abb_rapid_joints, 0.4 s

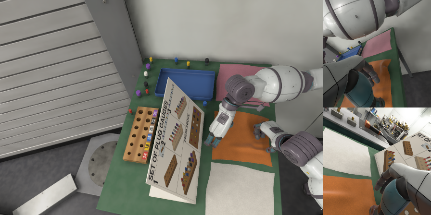R joints 40 20 -16 81 46 -72 -37, 780 -191 46, 7 -1 -100, 68 74 4, 44, tips 21 26 153, 30 90 154, 6 91 154. L joints 47 15 -54 95 49 -70 -23, 591 -154 47, 5 1 -100, -22 97 0, 43, tips 21 -26 153, 30 -90 155, 6 -90 155. Torso joints 555. Base. Camera 911 193 945, 10 -53 -84, -99 3 -14
T_ROB_R: MoveAbsJ [40.5,19.6,-15.7,81.1,45.6,-72.3,-36.7], vmax, fine, tool0;
T_ROB_R: g_MoveTo 44.1;
T_ROB_R: Set_thumb [21.1,25.9,153.1];
T_ROB_R: Set_index [29.8,90.3,154.4];
T_ROB_R: Set_middle [5.9,90.5,154.4];
T_ROB_L: MoveAbsJ [46.5,14.9,-53.5,95.5,49.3,-69.6,-22.8], vmax, fine, tool0;
T_ROB_L: g_MoveTo 43.2;
T_ROB_L: Set_thumb [20.9,-26.4,153.3];
T_ROB_L: Set_index [29.6,-90.1,154.9];
T_ROB_L: Set_middle [6.1,-90.0,154.8];
Set_torso [554.7];
Set_base [0.0,0.0,0.0];

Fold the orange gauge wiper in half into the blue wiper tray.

T_ROB_R: MoveAbsJ [40.1,21.7,-15.3,79.2,48.8,-72.8,-41.3], vmax, fine, tool0;
T_ROB_R: Set_thumb [21.2,26.2,153.1];
T_ROB_R: Set_index [29.8,89.7,154.4];
T_ROB_R: Set_middle [6.0,90.6,154.3];
T_ROB_L: MoveAbsJ [46.7,11.8,-55.1,91.6,49.4,-67.8,-25.3], vmax, fine, tool0;
T_ROB_L: Set_thumb [21.0,-26.9,153.3];
T_ROB_L: Set_index [29.6,-90.2,154.8];
T_ROB_L: Set_middle [6.2,-89.2,154.8];
